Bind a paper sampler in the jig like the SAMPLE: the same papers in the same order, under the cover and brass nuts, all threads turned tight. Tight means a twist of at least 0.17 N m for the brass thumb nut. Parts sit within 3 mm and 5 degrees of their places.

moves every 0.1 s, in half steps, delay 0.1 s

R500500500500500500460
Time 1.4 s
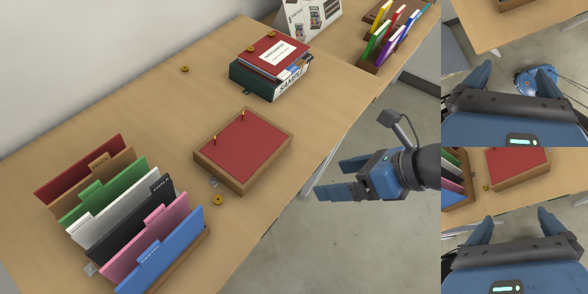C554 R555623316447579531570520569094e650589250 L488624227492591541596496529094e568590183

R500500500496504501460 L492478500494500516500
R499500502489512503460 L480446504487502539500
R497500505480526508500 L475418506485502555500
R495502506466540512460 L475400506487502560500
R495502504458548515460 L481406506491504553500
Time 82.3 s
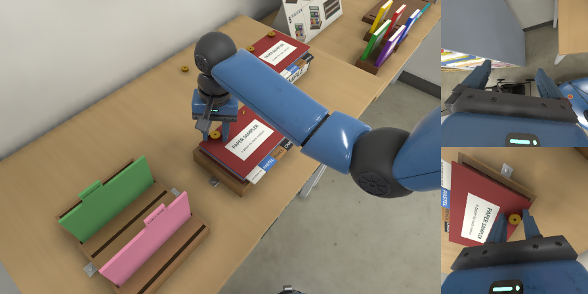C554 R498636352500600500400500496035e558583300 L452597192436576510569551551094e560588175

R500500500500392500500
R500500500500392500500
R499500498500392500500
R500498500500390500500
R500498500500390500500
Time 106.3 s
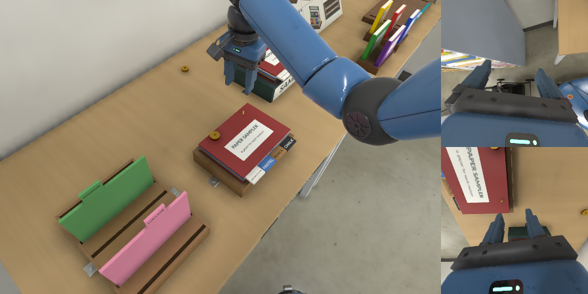C554 R513621384500600499413500549046e557575317 L452597192436576510569551551094e560588175

R542476584500432500500
R541482582502432499500
R538490578502434499500
R536500573500434500500
R532508566500434500500
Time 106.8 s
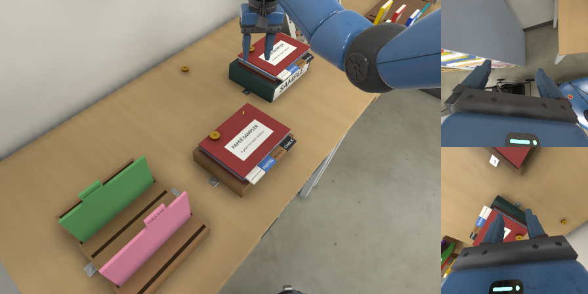C554 R525617406500600499401500487046e558565333 L452597192436576510569551551094e560588175

R523510548500446500500
R515508529502462501500
R506504513502480501500
hold
hold
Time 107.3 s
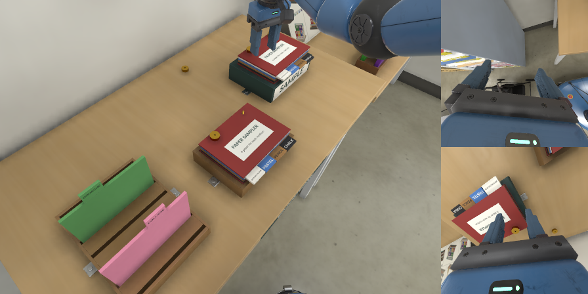C554 R530619416500600500412500452046e559556342 L452597192436576510569551551094e560588175

hold
B500499501
B504493507
B511482519
R499502504 B520469532
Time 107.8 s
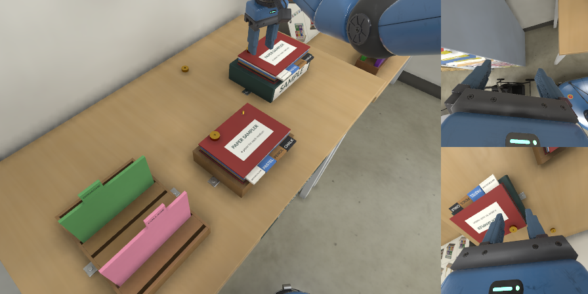C554 R527618416500600500413500451046e558556343 L453597191436576509568551552094e561588176

B527460541
B531455547
B532453549
B530455547
B526462540
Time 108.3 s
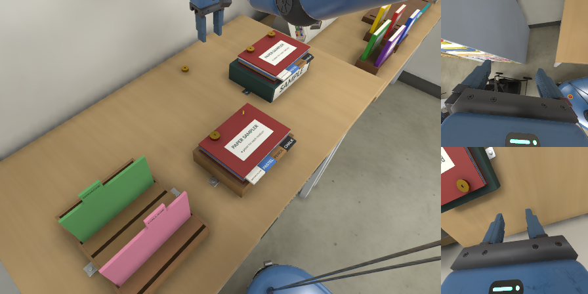C554 R488620434500600500422500437046e534556363 L454597200436576498559552562094e563588199

B519472531
B511484519
hold
hold
hold
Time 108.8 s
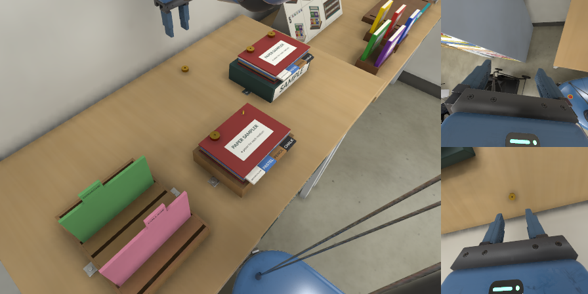C554 R469620438500600500428500431046e517556374 L453597202436577492554551567094e562588214

hold
hold
hold
hold
hold
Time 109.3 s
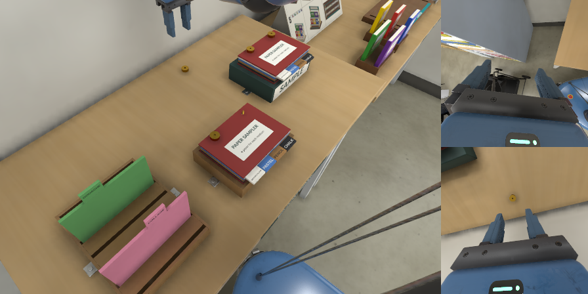C554 R470619438500600500428500431046e518556374 L454597202436576493554551567094e563588213

hold
hold
R501500498 L501502498
R500510500e500510500 L500510500e500510500
R499526502e500526500 L499524502e500526500
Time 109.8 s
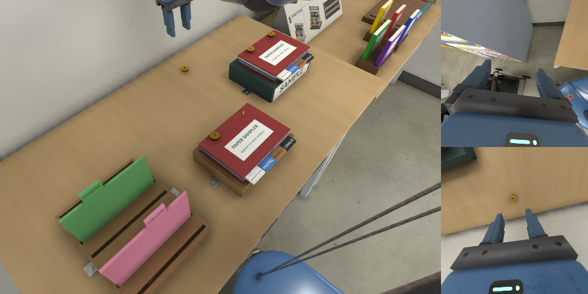C554 R470619437500600500428500431046e518556374 L454598201436576493554551567094e563588213

R499540502e500538500 L499538502e500538500
R500548500e500540500 L500548500e504540501
R500548500e500540500 L500548500e504538501
R502542499e500540500 L502542499e502540499
R502538499e500540500 L502540499e500540500
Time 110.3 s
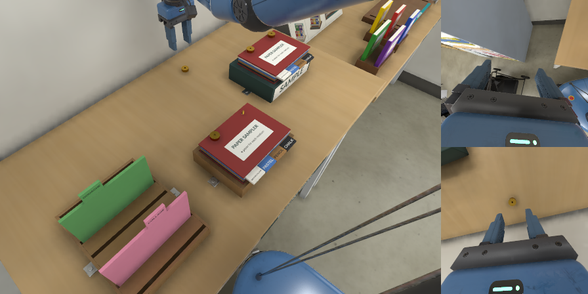C554 R470631438500600500428500431046e518565374 L454610202436576493554551567094e564597213

R500538500e500540500 L500538500e498540501
R500538500e500540500 L500538500e498540501
R500538500e500540500 L500538500e500540500
R500538500e500540500 L500538500e500540500
R500534500e500540500 L500534500e496542499
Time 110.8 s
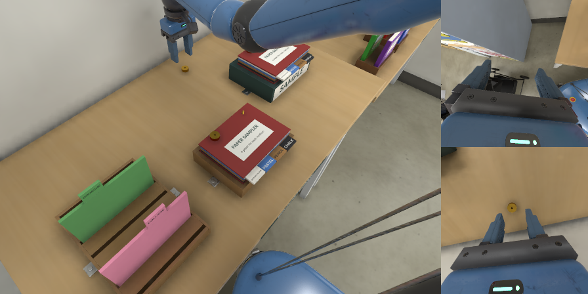C554 R470642438500600500428500431046e518577374 L454621202436576493554551567094e564608213

R500522500e500538500 L499522498e492538500
hold
L500500500
hold
hold
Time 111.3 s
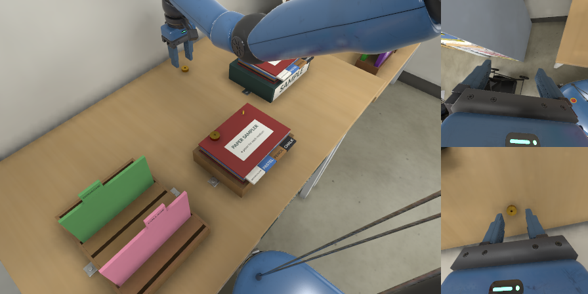C554 R470646438500600500428500431046e518584374 L454624201436576493554551567094e562616213

hold
R504512501
R507524502
R507530502
R505530503
